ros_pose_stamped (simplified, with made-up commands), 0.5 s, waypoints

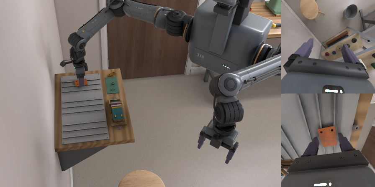R 296 -687 27, 1 0 -100, -62 -78 0, 65. L 584 219 412, 0 0 -100, 0 100 0, 94. Base. Camera 1282 328 1331, -60 -37 -71, -56 83 5
right_pose: {position: {x: 0.2964, y: -0.6873, z: 0.0271}, orientation: {x: 0.945, y: -0.328, z: 0.004, w: 0.001}}
right_gripper: {position: 0.0652}
left_pose: {position: {x: 0.5843, y: 0.2194, z: 0.4124}, orientation: {x: 0.000, y: -1.000, z: 0.000, w: 0.001}}
left_gripper: {position: 0.0940}
base: {forward: 0.0000, left: 0.0000, turn_left: 0.000}

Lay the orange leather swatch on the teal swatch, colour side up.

right_pose: {position: {x: 0.2960, y: -0.6872, z: 0.0184}, orientation: {x: 0.946, y: -0.324, z: 0.004, w: 0.002}}
right_gripper: {position: 0.0502}
base: {forward: -0.0002, left: 0.0000, turn_left: 0.000}
